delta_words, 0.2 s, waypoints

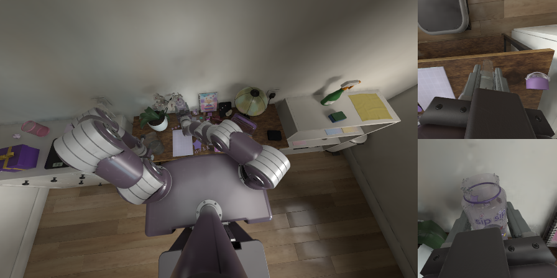R -195 829 586, -30 15 94, 95 -5 31, 65. L -381 878 226, 0 100 -5, -99 0 17, 26. Camera 1731, 0 93 37, 100 0 0

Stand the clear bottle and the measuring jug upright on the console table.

R down 1 tipaway 0 close 9 L up 1 tipaway 0 close 10
